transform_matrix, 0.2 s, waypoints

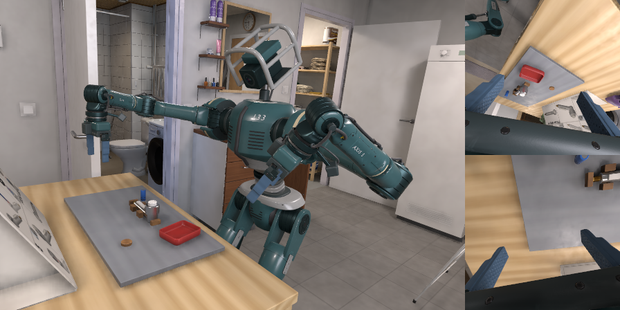R 531 -310 174, 1 1 -100, 0 100 1, 110. L 425 344 233, 12 -53 -84, 95 30 -5, 110. Base. Camera 963 755 467, -70 -67 -24, -70 71 7
right matrix: -1.000 -0.004 0.006 0.531 -0.004 1.000 0.010 -0.310 -0.006 0.010 -1.000 0.174; gripper: 0.110
left matrix: -0.274 0.954 0.124 0.425 0.796 0.297 -0.528 0.344 -0.540 -0.046 -0.840 0.233; gripper: 0.110
base: 0.000 0.000 0.000

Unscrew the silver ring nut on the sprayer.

right matrix: -1.000 -0.004 0.005 0.531 -0.004 1.000 0.011 -0.310 -0.005 0.011 -1.000 0.173
left matrix: 0.109 0.993 0.046 0.456 0.822 -0.064 -0.566 0.288 -0.560 0.100 -0.823 0.214
